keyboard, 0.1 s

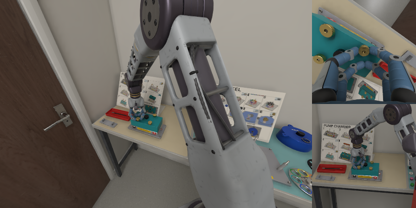R -117 441 531, 0 100 0, -99 0 -17, 21, tips 18 -18 147, 18 19 147, -18 7 143, -18 -5 143. Base. Head -18 33. Camera 541, 0 54 84, 100 0 0

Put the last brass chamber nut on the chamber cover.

> index 0 1 0 middle 0 1 0
